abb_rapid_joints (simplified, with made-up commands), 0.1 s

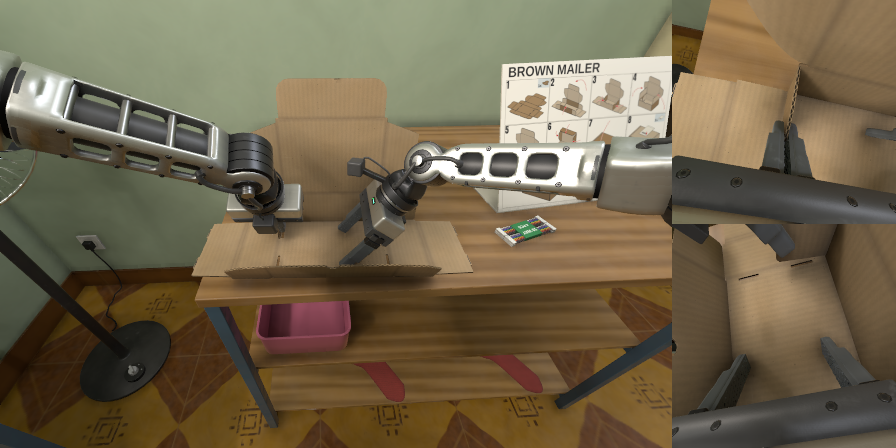R joints 89 28 -107 79 -56 47 -57, 506 -20 18, -1 59 -80, 100 2 0, 85. L joints 110 24 -127 100 -106 53 84, 528 109 44, 46 1 -89, 1 -100 0, 3. Torso joints 331. Base. Head 0 42. Camera 121 0 412, 75 0 -67, 0 -100 0
T_ROB_R: MoveAbsJ [88.6,27.8,-107.4,78.9,-56.2,47.2,-56.6], v10, fine, tool0;
T_ROB_R: g_MoveTo 84.7;
T_ROB_L: MoveAbsJ [109.7,24.3,-126.7,100.2,-106.4,53.2,84.1], v10, fine, tool0;
T_ROB_L: g_MoveTo 2.9;
Set_torso [331.4];
Set_base [0.0,0.0,0.0];
Set_head [-0.1,42.0];

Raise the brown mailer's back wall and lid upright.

T_ROB_R: MoveAbsJ [88.0,27.2,-108.7,78.5,-57.4,45.9,-55.6], v100, fine, tool0;
T_ROB_R: g_MoveTo 84.6;
T_ROB_L: MoveAbsJ [108.5,24.2,-127.2,100.5,-107.1,52.9,84.9], v100, fine, tool0;
T_ROB_L: g_MoveTo 3.3;
Set_torso [330.2];
Set_base [0.1,0.1,0.0];
